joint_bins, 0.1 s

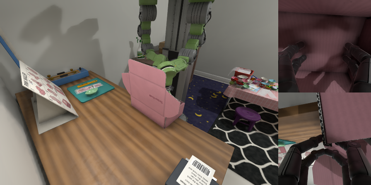R joints -60 -36 61 71 -27 -80 7, 459 79 860, 82 3 -57, 5 99 12, 3, tips 19 -8 143, 18 12 143, -18 5 142, -18 -5 142. L joints 9 -26 74 51 42 -121 -59, 475 258 797, 0 0 -100, 2 100 0, 92, tips 18 54 147, 18 -54 147, -18 -54 147, -18 54 146. Torso joints 695. Base. Camera 964 565 1287, -59 -60 -54, -71 71 -1

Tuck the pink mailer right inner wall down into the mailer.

128 129 127 127 127 129 129 0 128 126 129 128 130 130 128 131 130 128 125 130 128 128 128 128 128 128 128 156 128 128 128 128 128 128 128 128 128 128 128 128 128 128 128 128
